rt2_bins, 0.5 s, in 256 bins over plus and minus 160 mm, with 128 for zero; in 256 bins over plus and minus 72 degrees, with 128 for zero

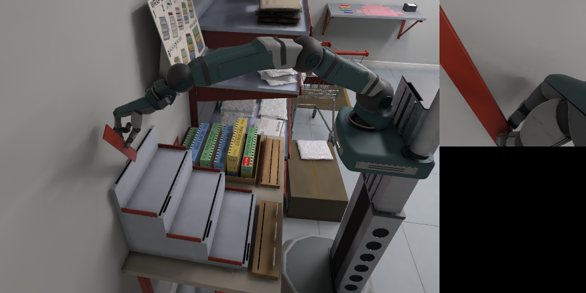R 789 393 1344, 17 45 -88, 98 0 19, 0, tips 15 37 125, 17 52 126, 6 44 68. Base. Camera 406 985 1845, 15 -77 -62, -98 -18 -1

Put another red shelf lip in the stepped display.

0 138 129 123 132 116 128 255 128 128 128 128 128 128 128 128 128 128 128 128
